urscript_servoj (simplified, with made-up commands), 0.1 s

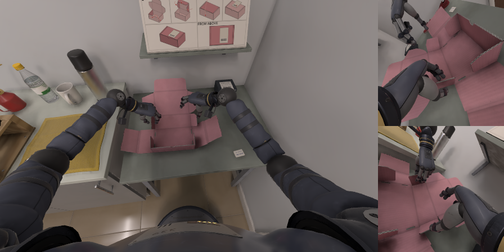R joints 34 18 -32 88 55 -59 -26, 603 -35 140, 16 23 -96, 56 78 28, 83, tips 15 -2 125, 24 96 126, 7 96 126, -10 40 66, -21 39 60. L joints 47 32 -49 69 83 -66 -69, 599 171 71, 13 1 -99, -11 99 0, 26, tips 15 -26 124, 24 -66 125, 6 -68 125, -10 -40 66, -22 -39 60. Torso joints 770. Base. Head -3 54. Camera 123 -3 672, 59 -3 -81, -5 -100 0
right: servoj([0.5968, 0.3129, -0.5579, 1.5285, 0.9558, -1.0287, -0.4544])
right: rq_move(34)
right: set_thumb([0.015, -0.002, 0.125])
right: set_index([0.024, 0.096, 0.126])
right: set_middle([0.007, 0.096, 0.126])
right: set_ring([-0.010, 0.040, 0.066])
right: set_little([-0.021, 0.039, 0.060])
left: servoj([0.8169, 0.5596, -0.8592, 1.2116, 1.4456, -1.1493, -1.2011])
left: rq_move(186)
left: set_thumb([0.015, -0.026, 0.124])
left: set_index([0.024, -0.066, 0.125])
left: set_middle([0.006, -0.068, 0.125])
left: set_ring([-0.010, -0.040, 0.066])
left: set_little([-0.022, -0.039, 0.060])
set_torso([0.770])
set_base([0.000, 0.000, 0.0000])
set_head([-0.0525, 0.9427])

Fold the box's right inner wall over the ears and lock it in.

right: servoj([0.5842, 0.3107, -0.5329, 1.4459, 1.0333, -0.9426, -0.5761])
right: rq_move(35)
left: servoj([0.8135, 0.5609, -0.8586, 1.2126, 1.4447, -1.1459, -1.2029])
left: rq_move(204)
left: set_thumb([0.015, -0.029, 0.124])
left: set_index([0.024, -0.062, 0.125])
left: set_middle([0.006, -0.063, 0.125])
left: set_ring([-0.011, -0.040, 0.066])
left: set_little([-0.021, -0.039, 0.059])
set_base([0.000, 0.000, -0.0003])
set_head([-0.0544, 0.9434])
